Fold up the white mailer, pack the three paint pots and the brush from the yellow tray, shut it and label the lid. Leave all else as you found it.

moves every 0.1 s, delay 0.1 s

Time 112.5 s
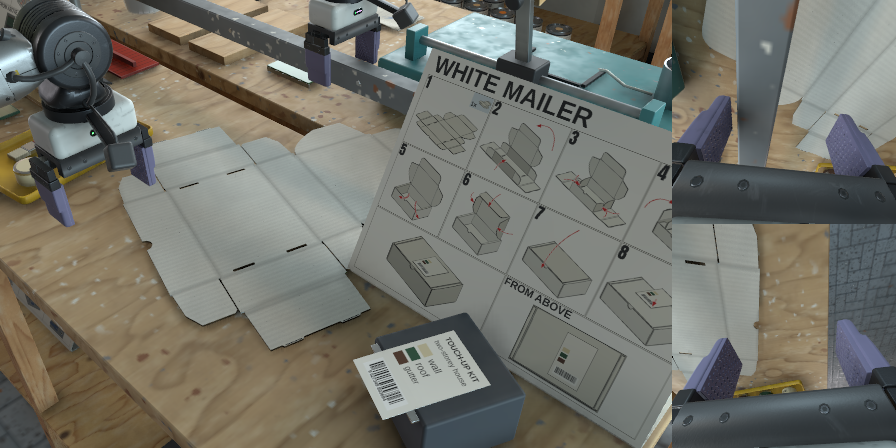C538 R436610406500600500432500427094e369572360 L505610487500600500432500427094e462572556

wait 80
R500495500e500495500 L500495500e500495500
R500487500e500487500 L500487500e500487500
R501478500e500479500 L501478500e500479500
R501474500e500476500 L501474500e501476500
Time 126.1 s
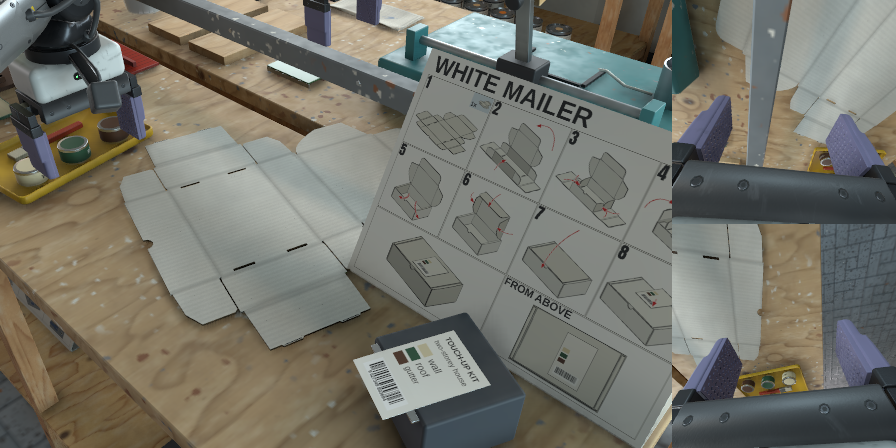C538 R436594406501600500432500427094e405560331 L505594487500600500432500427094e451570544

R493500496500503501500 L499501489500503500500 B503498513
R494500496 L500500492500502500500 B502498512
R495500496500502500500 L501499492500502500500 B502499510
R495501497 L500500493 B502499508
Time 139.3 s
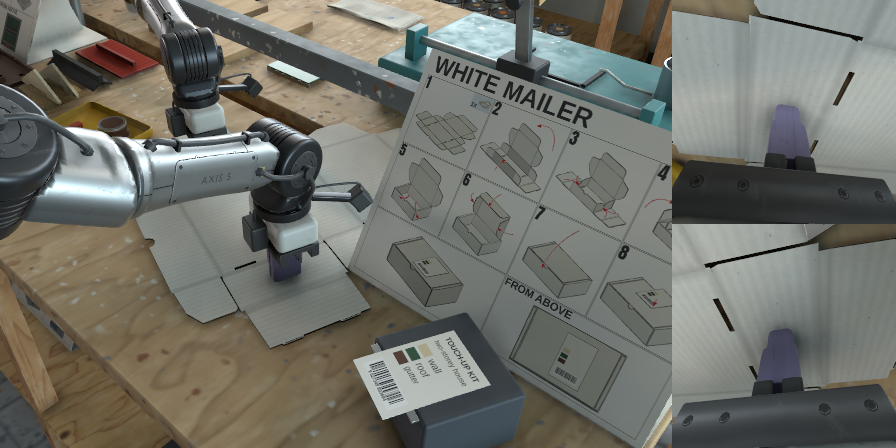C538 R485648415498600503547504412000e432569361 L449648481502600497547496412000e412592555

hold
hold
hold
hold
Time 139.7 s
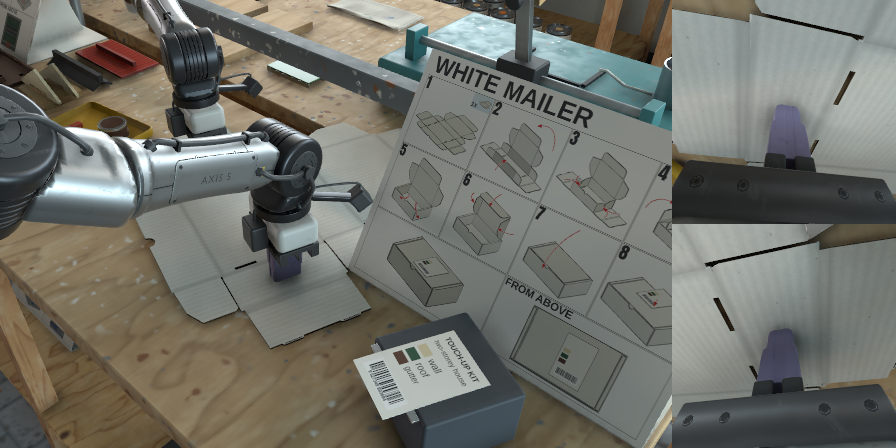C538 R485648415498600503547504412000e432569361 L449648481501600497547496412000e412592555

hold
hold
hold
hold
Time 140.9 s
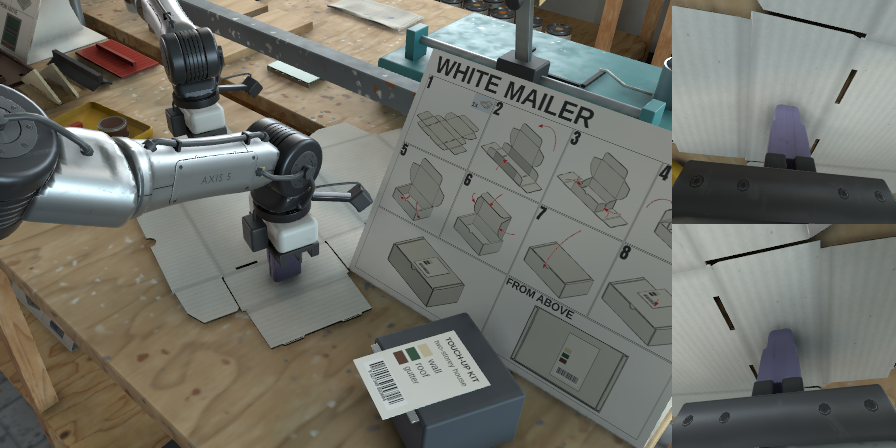C538 R485648415498600503547504412000e432569361 L449648481501600497547496412000e412592555

hold
hold
hold
hold
hold
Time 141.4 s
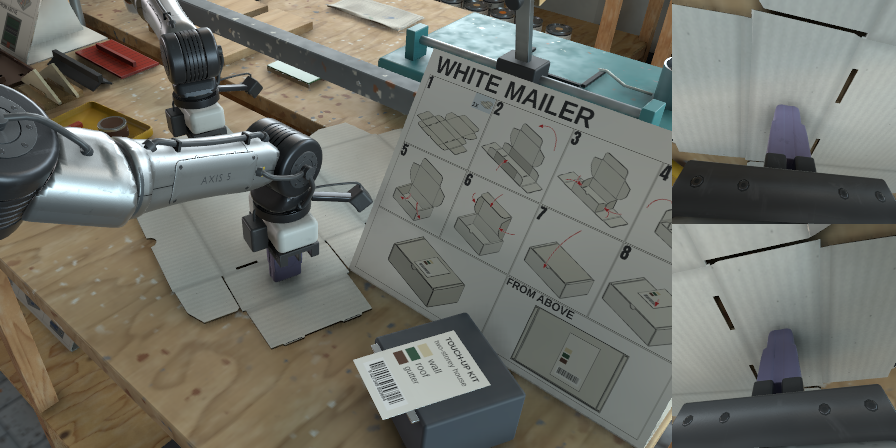C538 R485648415498600503547504412000e432569361 L449648481502600497547496412000e412592555

hold
hold
hold
hold
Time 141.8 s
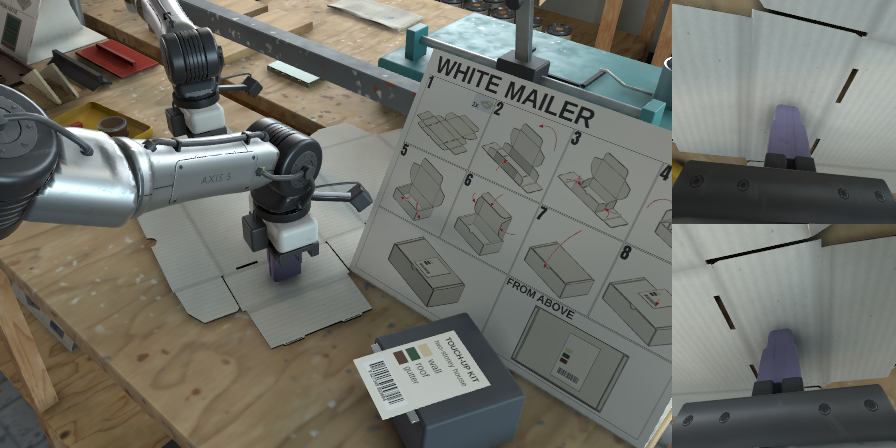C538 R485648415498600503547504412000e432569361 L449648481502600497547496412000e412592555

hold
hold
hold
hold
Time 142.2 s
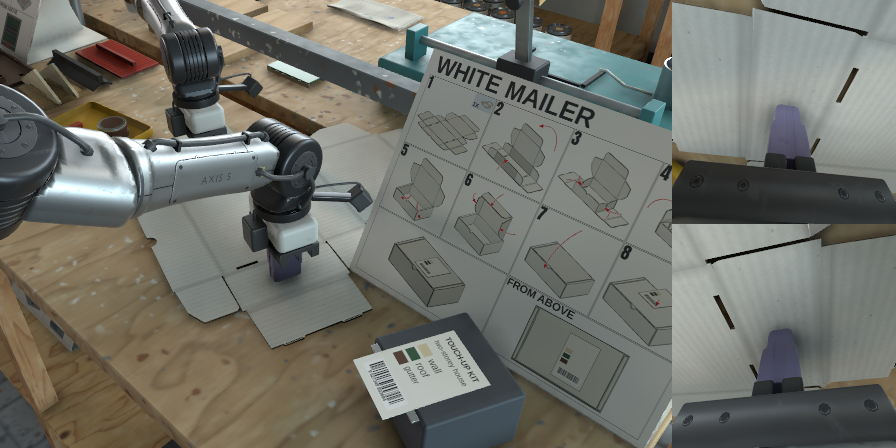C538 R485648415498600503547504412000e432569361 L449648481502600497547496412000e412592555

hold
hold
hold
hold
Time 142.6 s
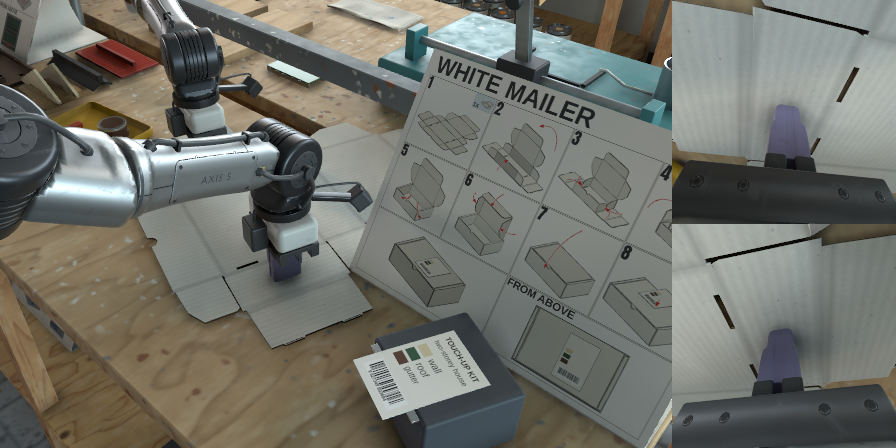C538 R485648415498600503547504412000e432569361 L449648481501600497547496412000e412592555

hold
hold
hold
hold
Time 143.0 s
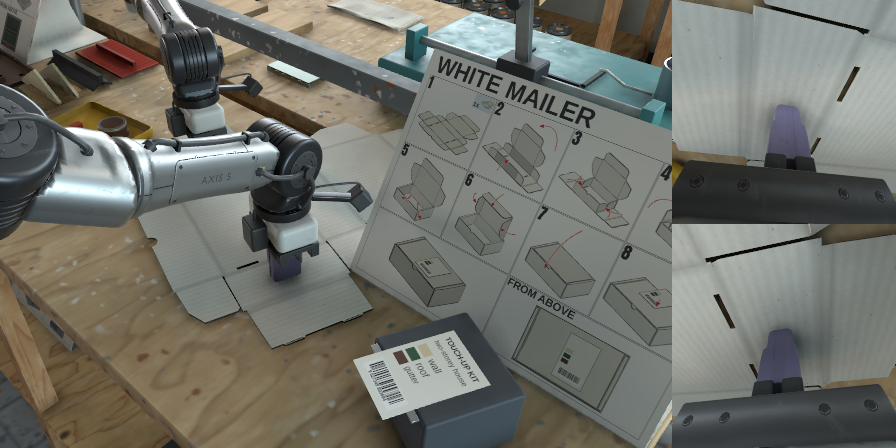C538 R485648415498600503547504412000e432569361 L449648481502600497547496412000e412592555

hold
R500502500 L500502500
R500504500500499499500 L500504501
R498504502 L498503503501500500500
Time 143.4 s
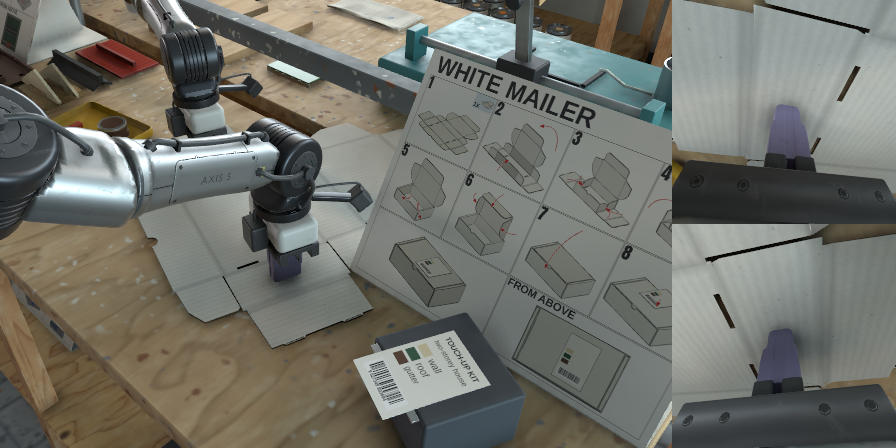C538 R485648415498600503547504412000e432569361 L449648481502600497547496412000e412592555

R496504504 L496503505
R493504504 L491503504501499500500
R490504504500498500500 L485503503500498500500
R488504500500496500500 L479503495500496500500
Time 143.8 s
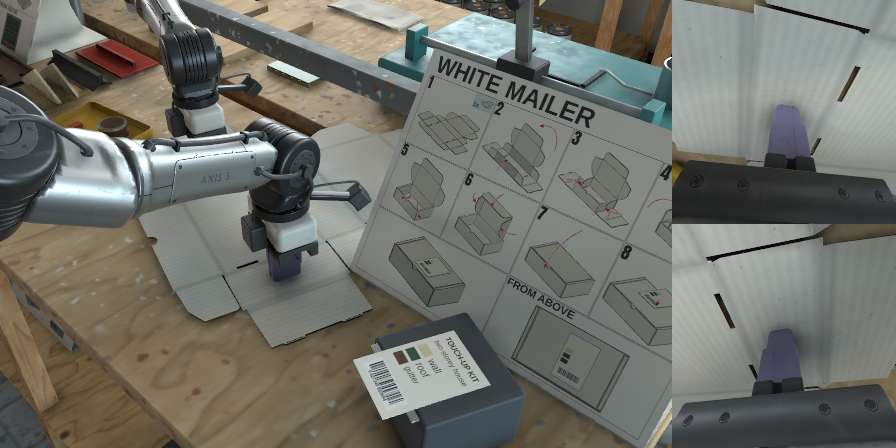C538 R484648416499600503548503412000e431570361 L449648482502600497548496412000e411592556

R489504495500494501500 L475503486500494501500
R491504490500492501500 L472503477500492501500
R493504486500490500500 L472503472500490500500
R494504485500489500500 L472504469500489500500
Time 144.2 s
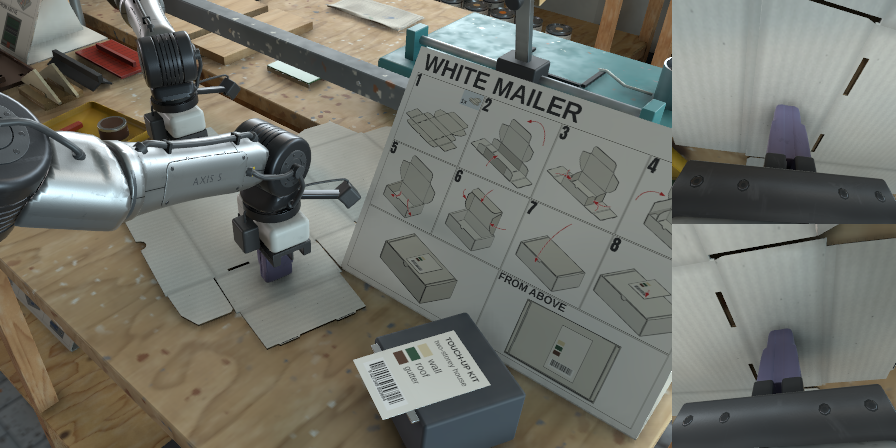C538 R481648415499600503555503416000e430569359 L440648477502600497555497416000e406595553

R495504484500489500500 L472504467500489500500e485514474
R496504484500489501500 L473504466500489500500e486514472
R497504483500489500500 L474504466499489500500e484513471
R497504484500490500500 L475504467499490501500e483512471
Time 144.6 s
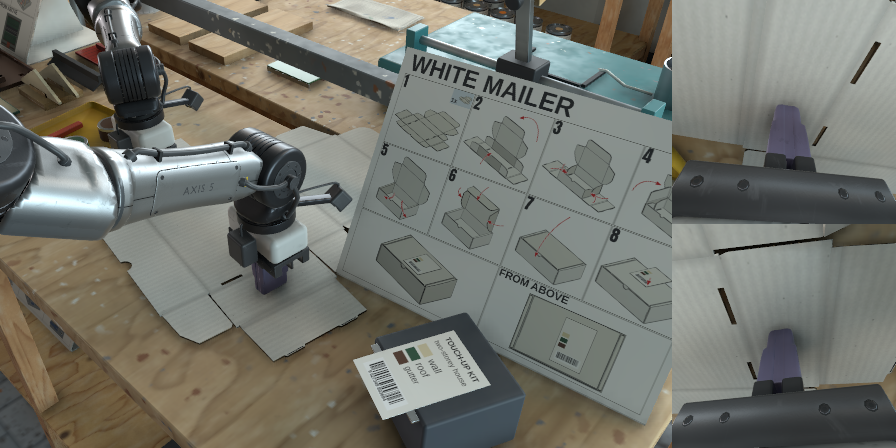C538 R480648409498600503567503426000e429567355 L430648465503600498567497426000e400601542

R496504485500491500500 L478504469500491500500e485509473
R496504487500493500500 L483504475500493500500e489507478
R497504490500495500500 L487504482499495500500
R497504493 L492504490
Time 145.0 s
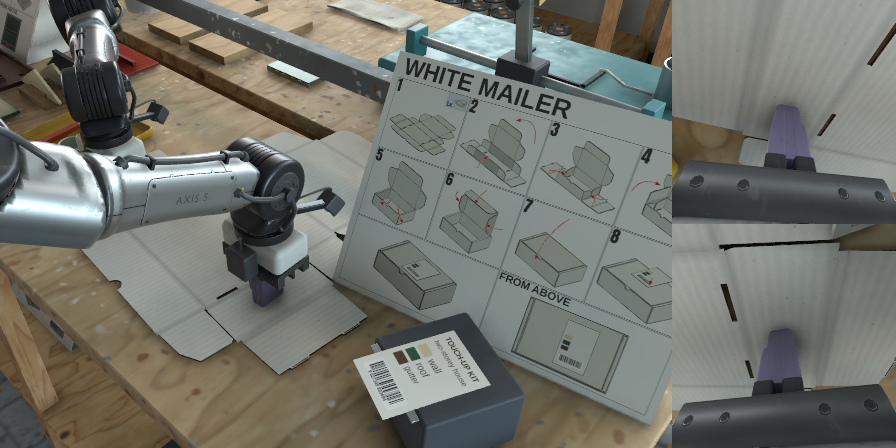C538 R480648404498600503576503435000e428566352 L422648454503600498576497435000e395605532

hold
R498503496499500500500
hold
R499502497499499500500
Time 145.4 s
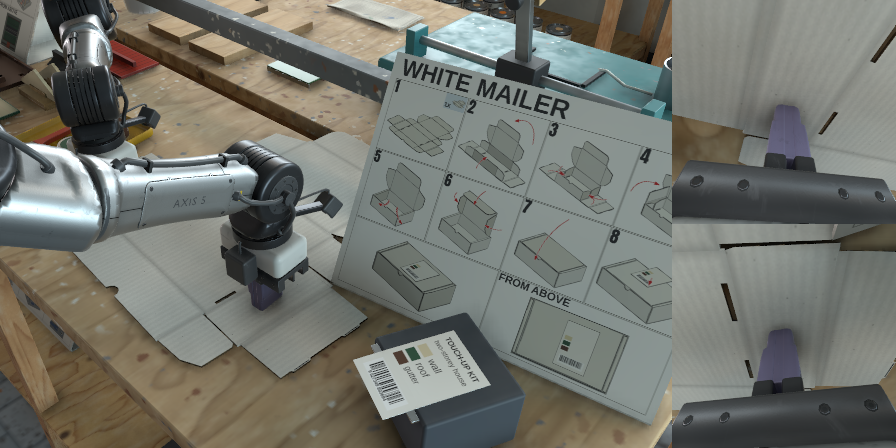C538 R480648403498600502578503437000e428566351 L421648451503600498577496437000e393605530

R502496500499494498500 L498505499
R508490503498488495500 L498506499
R514491508497481491500
R518496511496476489500
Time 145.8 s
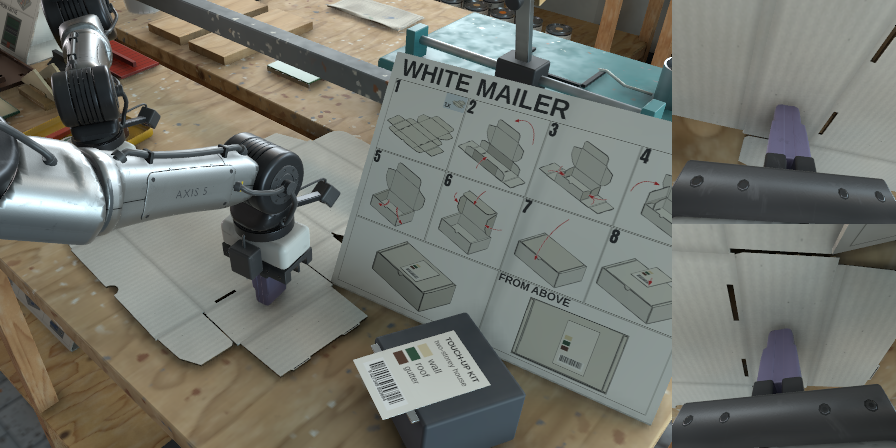C538 R482645404503600500585498447000e429565351 L421648451503600498577496437000e394605530

R518501512495474489500
R520501512496474489500e512494512
R523503511496475489500
R525504510496478490500
